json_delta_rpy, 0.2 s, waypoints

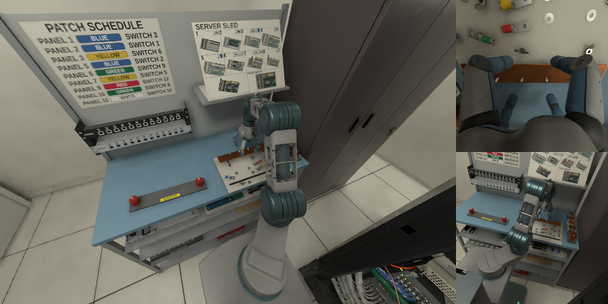R 596 -199 67, 0 0 -100, 68 73 0, 100, tips 0 -59 158, 59 0 158, 0 59 157, -59 0 157. Base. Camera 17 134 675, 67 -25 -70, -35 -94 0

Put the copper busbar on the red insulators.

{"arm": {"position": {"x": -0.3, "y": 0.0, "z": -25.1}, "rotation": {"roll": 0.0, "pitch": -0.2, "yaw": 0.0}, "thumb": {"thumb_x": 0.0, "thumb_y": -0.5, "thumb_z": -0.4}, "index": {"index_x": 0.9, "index_y": 0.0, "index_z": -0.2}, "middle": {"middle_x": 0.0, "middle_y": 0.5, "middle_z": -0.2}, "ring": {"ring_x": -0.4, "ring_y": 0.0, "ring_z": -0.1}}}
